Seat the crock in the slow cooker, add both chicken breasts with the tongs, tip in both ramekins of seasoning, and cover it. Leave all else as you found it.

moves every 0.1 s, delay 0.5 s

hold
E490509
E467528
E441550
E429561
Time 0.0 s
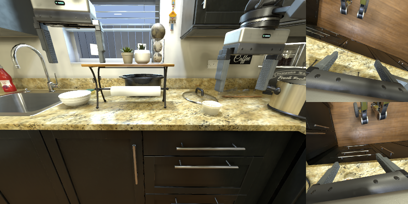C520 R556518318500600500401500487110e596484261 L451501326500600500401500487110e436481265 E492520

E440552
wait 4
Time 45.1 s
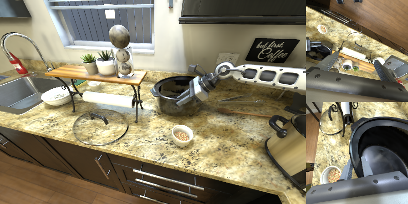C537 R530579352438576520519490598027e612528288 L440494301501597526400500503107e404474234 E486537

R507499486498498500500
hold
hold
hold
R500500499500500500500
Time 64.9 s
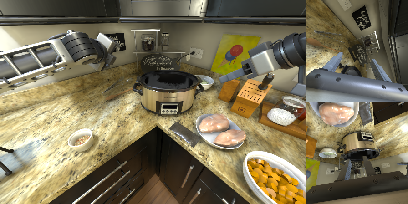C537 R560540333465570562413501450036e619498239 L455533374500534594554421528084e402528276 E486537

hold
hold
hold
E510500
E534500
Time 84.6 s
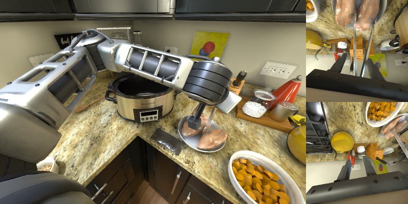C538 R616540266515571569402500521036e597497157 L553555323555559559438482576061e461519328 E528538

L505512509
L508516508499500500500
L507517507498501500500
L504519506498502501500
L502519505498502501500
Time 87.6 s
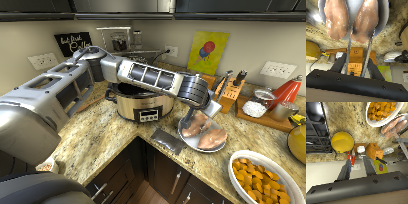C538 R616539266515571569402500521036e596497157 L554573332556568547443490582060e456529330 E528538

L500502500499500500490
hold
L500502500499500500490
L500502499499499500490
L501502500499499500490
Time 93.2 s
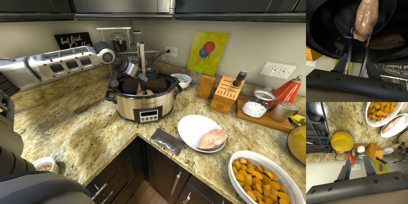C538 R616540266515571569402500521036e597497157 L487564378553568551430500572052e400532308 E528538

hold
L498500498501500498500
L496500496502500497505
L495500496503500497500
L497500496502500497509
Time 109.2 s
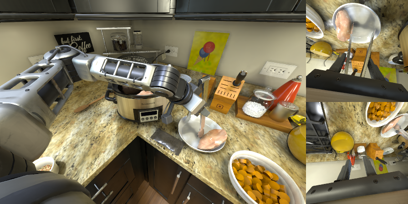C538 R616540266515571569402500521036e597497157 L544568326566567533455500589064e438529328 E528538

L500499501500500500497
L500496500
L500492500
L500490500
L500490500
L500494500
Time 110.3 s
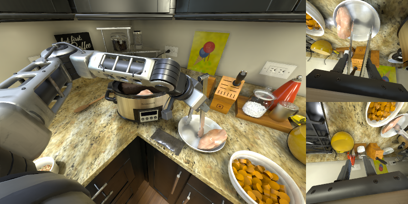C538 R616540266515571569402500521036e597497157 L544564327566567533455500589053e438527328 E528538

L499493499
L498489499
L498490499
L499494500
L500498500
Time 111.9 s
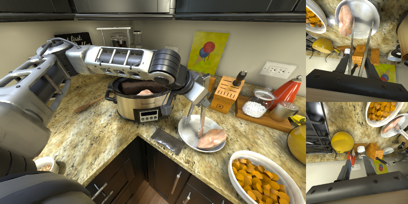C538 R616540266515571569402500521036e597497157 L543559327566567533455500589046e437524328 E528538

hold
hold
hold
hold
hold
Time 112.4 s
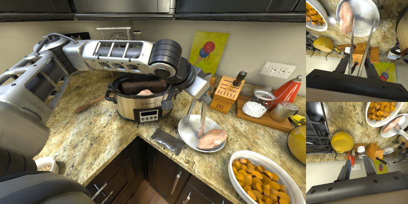C538 R616540266515571569402500521036e597497157 L543555327566567533455500589046e437522327 E528538

L500500500
hold
hold
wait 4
L500500500500500500491
hold
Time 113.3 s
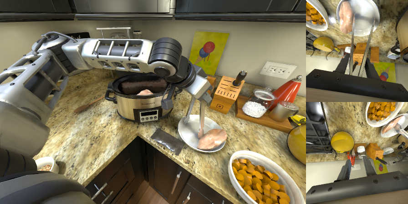C538 R616540266515571569402500521036e597497157 L543555327566567533455500589045e437521327 E528538

L500501500
hold
L503501502501500499500
L509501505502500496500
L513501507503500494500
L515502507503500493500
L514502507503500493500
L512502505503501494500
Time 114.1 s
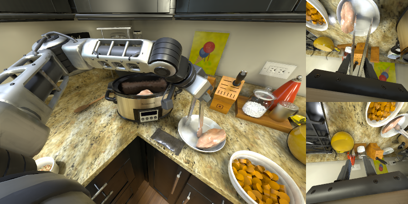C538 R616540266515571569402500521036e597497157 L543554327566567533455500589038e437521327 E528538

L508500504502500496500
L504496502500500499497
L501491500500500500496
L500489500
L500491500
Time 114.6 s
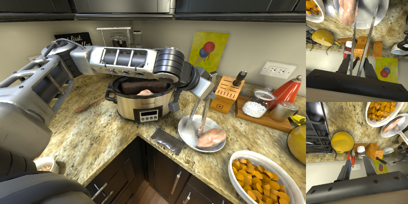C538 R616540266515571569402500521036e597497157 L550554330574557537455500589038e439525328 E528538

hold
hold
hold
L500500500500500500497
hold
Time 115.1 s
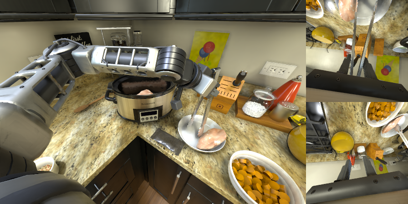C538 R616540266515571569402500521036e597497157 L551551331575555537456500590035e440525328 E528538

L500497500
L501490500
L502485501
hold
L500496500
hold
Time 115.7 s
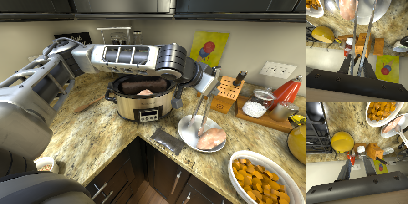C538 R616540266515571569402500521036e597497157 L551551331575555537456500590033e440525328 E528538

hold
L500500500
L501496501
L503488501
L505482500
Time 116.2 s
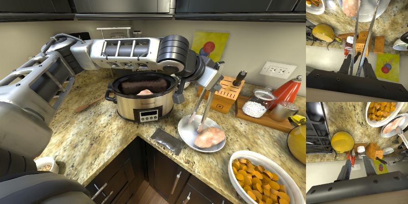C538 R616540266515571569402500521036e597497157 L552547331575555537456500590033e441523328 E528538

L507482498
L510487494
L513493488
L514497485
L515498484
L514499485
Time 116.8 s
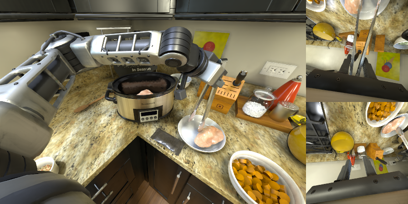C538 R616540266515571569402500521036e597497157 L553543331575555537456500590033e442521328 E528538

L513500487e517494498
L509500491
hold
L500499499
L500500500500500500500
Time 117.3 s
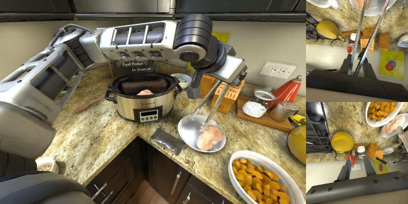C538 R616540266515571569402500521036e597497157 L560539325575555537455500590033e451518328 E528538

hold
L500500499499500500500
hold
hold
hold
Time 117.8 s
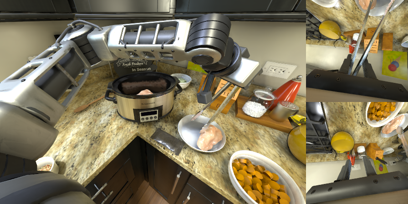C538 R616539266515571569402500521036e597497157 L564539321575555538455499590033e456516328 E528538

L498499503
L496499507
L494499511
L494500513500500500490
L493500514500500499490
L493500513499500499490
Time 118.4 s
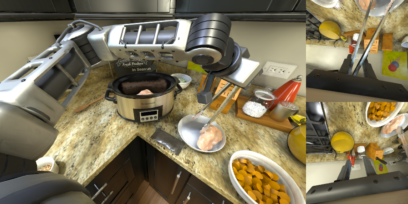C538 R616539266515571569402500521036e597497157 L564539321575555537455499590033e456516328 E528538

L494499512500500500490
L495499509500500500491
L497499505500500500491
L499499502500500500491
L500499500500500500491
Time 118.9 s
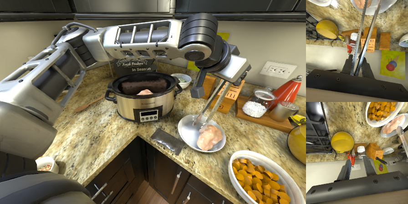C538 R616539266515571569402500521036e597497157 L561539326575555537456499590025e451517328 E528538

L500500499500500500491
hold
hold
hold
L500499500500500501510
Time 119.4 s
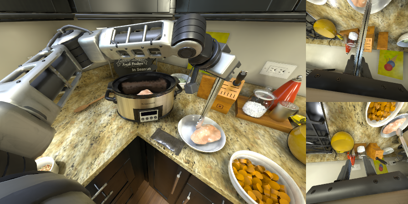C538 R616539266515571569402500521036e597497157 L559539331575555537456500590017e448518328 E528538

L500499500500500500506
hold
L499500500500500500500
L500500500
L500500500500500500492
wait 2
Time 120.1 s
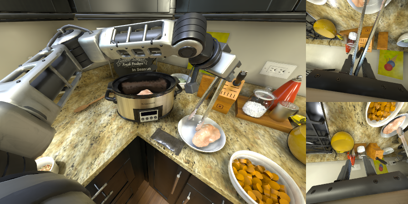C538 R616539266515571569402500521036e597497157 L559539331575555537456500590029e448518328 E528538

L500497499
L501492497
L502488495
L502487495
L502487496500500500490
L502486496500500500490
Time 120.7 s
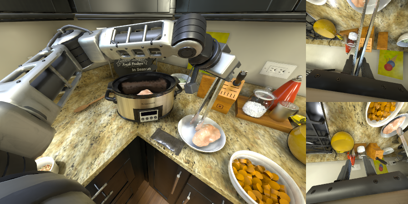C538 R616539266515571569402500521036e597497157 L559539331575555537456500590023e448518328 E528538

L502487496500500500505e504489497
L502488496500500500505
L501490497
hold
hold
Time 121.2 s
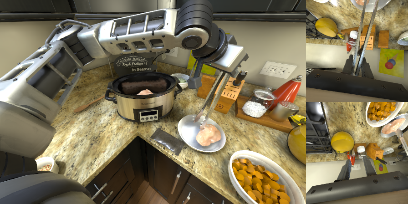C538 R616539266515571569402500521036e597497157 L560534329575555537456500590021e450516328 E528538

hold
hold
hold
L500499500500500499490
L500499500500500499490
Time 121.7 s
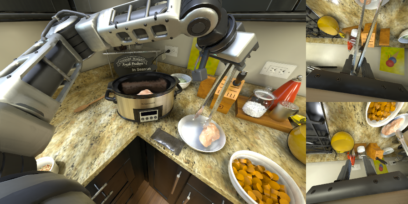C538 R616539266515571569402500521036e597497157 L560529328575556537456500590025e451512327 E528538

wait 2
L499497501
L497494505
L495491508500500500507
L495490509
L495490509
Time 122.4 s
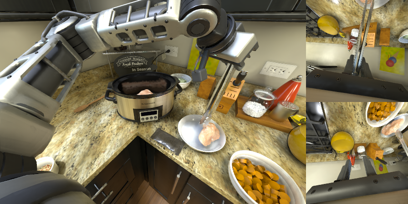C538 R616539266515571569402500521036e597497157 L560529328575555537456500590019e451512327 E528538

L496491508
L497493506
L498496503
L499498500
hold
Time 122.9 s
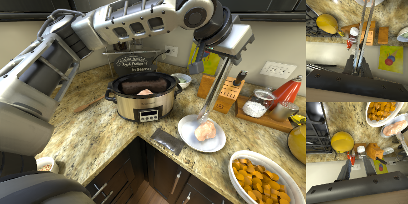C538 R616539266515571569402500521036e597497157 L559525331575555537456500590020e449512326 E528538

hold
hold
hold
hold
hold
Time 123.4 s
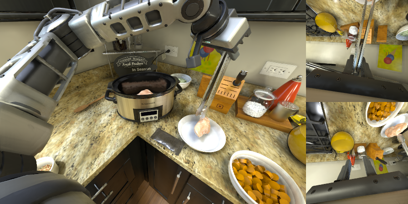C538 R616539266515571569402500521036e597497157 L558523333575555537456500590020e448511326 E528538

hold
L498502505
L495506509
L494507511
L496506508
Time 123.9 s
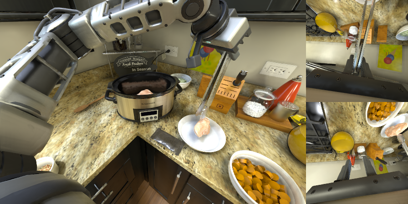C538 R616539266515571569402500521036e597497157 L558523333575555537456500590020e448511326 E528538

L501504499
L505504490
L508505484
L508505484
L507507485
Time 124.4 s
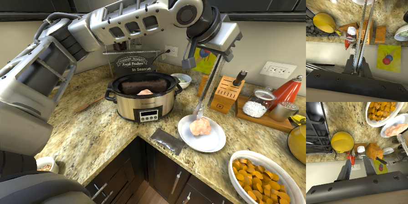C538 R616539266515571569402500521036e597497157 L556526337575555537456500590020e446513327 E528538

L507508487500500500510
L507509488500500500503e508499500
L506510488e506499500
L504510491
L503510494
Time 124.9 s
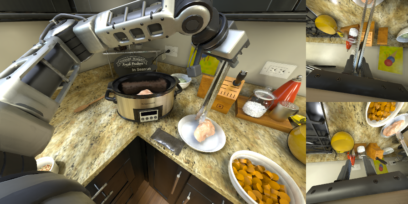C538 R616539266515571569402500521036e597497157 L559528331575555537456500590020e449514327 E528538

L501507497
hold
hold
hold
hold
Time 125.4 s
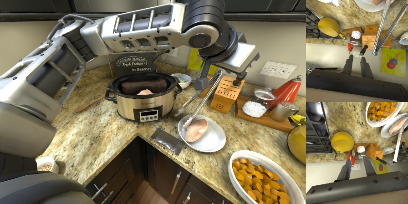C538 R616539266515571569402500521036e597497157 L562533325575555537456500590023e453514327 E528538

hold
hold
L501508504497502503500
L501517509494505507503
L500525513491507511500
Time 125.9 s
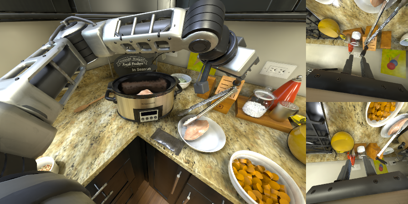C538 R616539266515571569402500521036e597497157 L562535325575555537456500590023e453514327 E528538

L500529515489508513500
L501530516488509514500
L500531517488509515504
L500530516488509515500
L499530516488509514500
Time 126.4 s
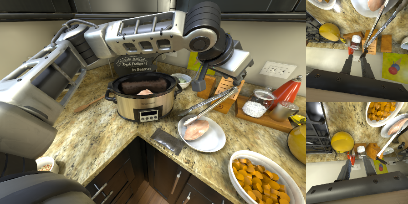C538 R616539266515571569402500521036e597497157 L562539327572562530460502592026e453516328 E528538

L499529516488510514500
L499529516488509514503
L499527515489508513500
L499525515490508512500
L499520513492507510500
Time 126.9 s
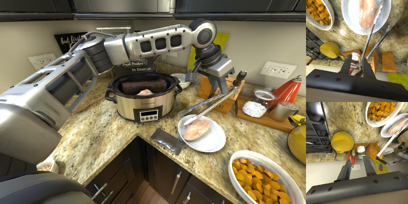C538 R616539266515571569402500521036e597497157 L562556336555584503473515595030e460522328 E528538

L499515510494505508500
L499509506497502505500
hold
hold
hold
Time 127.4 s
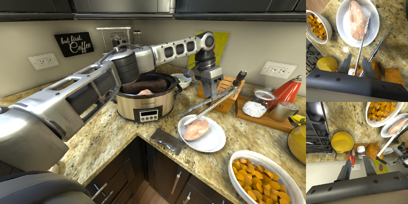C538 R616539266515571569402500522036e597497157 L562570344532592476484530594033e479528325 E528538

hold
hold
L502508498
L504517496
L505520495
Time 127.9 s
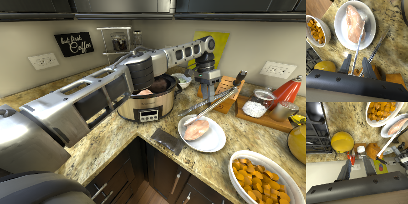C538 R616539266515571569402500521036e597497157 L562574346525592471485533593033e490529319 E528538

L506517495
L504514495
L503512496
L502511498
L503509498
L502505498
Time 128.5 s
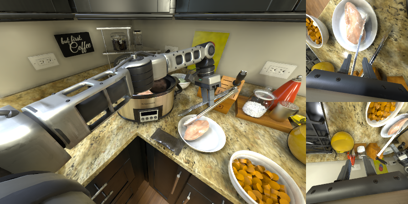C538 R616539266515571569402500521036e597497157 L563579345526592472485533593033e490532320 E528538

hold
hold
L500500500500501500467
hold
L500500500500500500500
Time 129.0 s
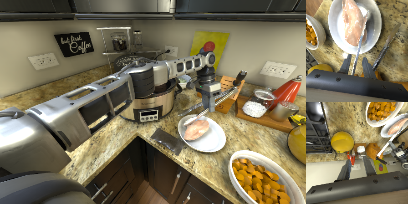C538 R616539266515571569402500521036e597497157 L565586343526592472485533593033e490536319 E528538

hold
hold
hold
hold
hold
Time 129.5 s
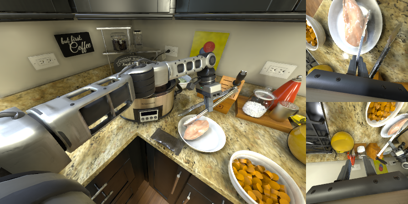C538 R616539266515570569402500521036e597497157 L565586342525593472486533593006e491536319 E528538

L499501503499495499500e493497505
L497499506499491498500
L494496508500489498500
L493493508501488498500
L493487507504487497500
L494482504508487496500
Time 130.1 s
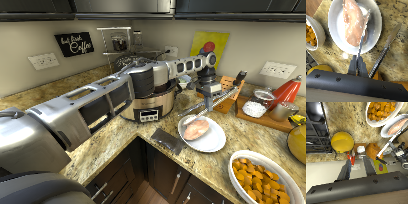C538 R616539266515570569402500521036e597497157 L565585343525593473485532594005e490536319 E528538

L494479502509486496500
L494478501509486495500
L494479499508487493500
L496481495507488490500e470487504
L497483491505489488500
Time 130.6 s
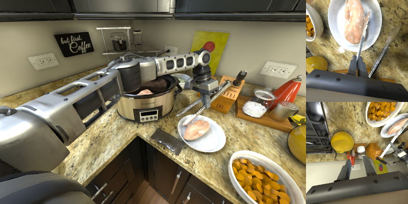C538 R616540266515571569402500521036e596497157 L562582346534592481468530590005e479533325 E528538

L498484488504489487500
L499485488504490486500
L499486489504491487500
L499489491502493490500
L499492493501495492500
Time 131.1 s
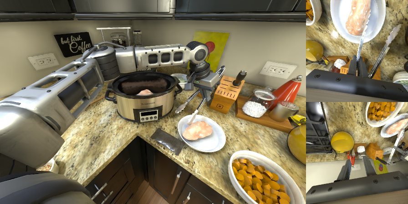C538 R616539266515571569402500521036e597497157 L560572346547588506449522583005e463526329 E528538

L500495497
L500498499
hold
hold
L496500499499498496500
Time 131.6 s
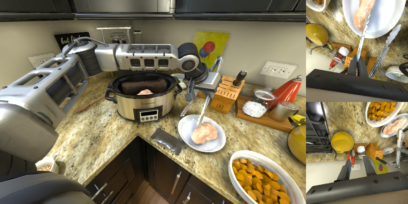C538 R616539266515571569402500521036e597497157 L559564340563574521441528576005e452524329 E528538

L493500499498495493500
L490501500496493490500
L489501499495493489500
L488501498495493488500
L487500498496493488500
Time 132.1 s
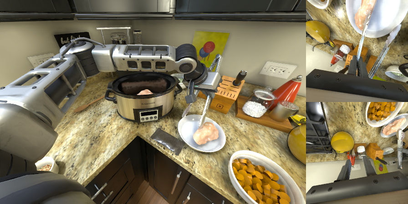C538 R616539266515571569402500521036e597497157 L558563339566572523441531574005e450525329 E528538

L487500499496492488500
L488500499495492487500
L488501499495493487500e479515494
L487501499496493488500
L487500499496492488500
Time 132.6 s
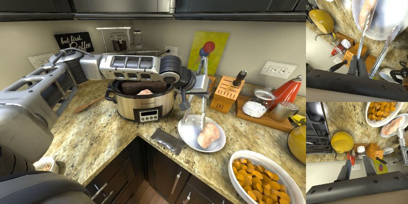C538 R616539266515571569402500521036e597497157 L553564338575560527439548564005e440531329 E528538

L487499499495492487500
L487500499495493488500
L487501500496493489500
L490502500497494492500
L494502500498496494500
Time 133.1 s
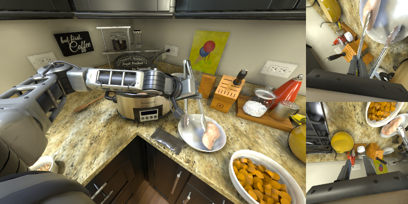C538 R616538266515571569402500521036e596497157 L546564338583544534444565551005e429539326 E528538

L497500500
hold
hold
L500500500
L501500500
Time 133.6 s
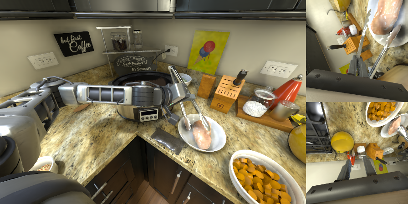C538 R616538266515571569402500521036e597497157 L539564338585531542452579539005e421549321 E528538

L506497498503499503500
L511493495506498506500
L515490493508497509500
L516489493509497509500
L516489493510498509500
L516489494510498509500
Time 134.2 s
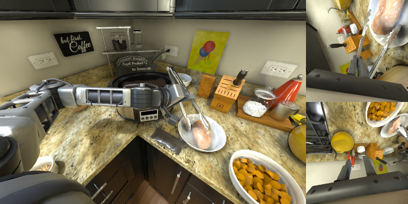C538 R616539266515571569402500521036e597497157 L539564338585530543453579538005e420550320 E528538

L516491492510497510500e534486509
L516495490510497511500
L516499489510498511500
L515503487510498512500
L514504487511498512500
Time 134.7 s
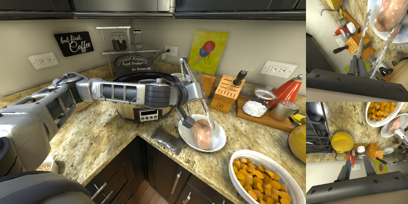C538 R616539266515571569402500521036e597497157 L547559334578535552439564548005e434548326 E528538

L513503487511498511500
L510503490508498508500
L507502493505499506500
L503501496503500503500
Le503494500
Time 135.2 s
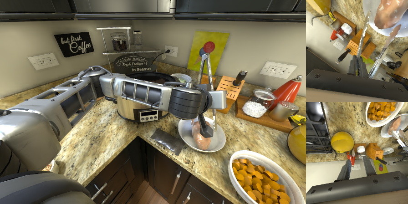C538 R616540266515571569402500521036e597497157 L556559328567540563426539555005e454543329 E528538

hold
L500499500500500500500
R498500502500499500500 L500501500
R489500510501494500500 L499506499502500500500
R479499520502489501500 L498513497503500499500
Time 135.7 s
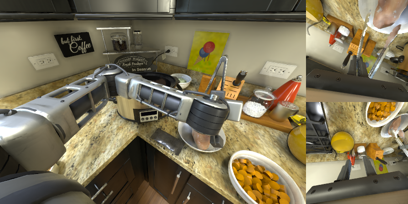C538 R616539266515571569402500521036e596497157 L560560324561539568421524557005e467541328 E528538

R470498529503484501500e525511521 L498516495503500498500
R463498535503480501500e529511529 L498515496503499499500
R460498537503478502500e524502534 L498513497503499499500
R460498537504478502500e517494537 L499511498
R460497536504478501500e513490540 L499509499
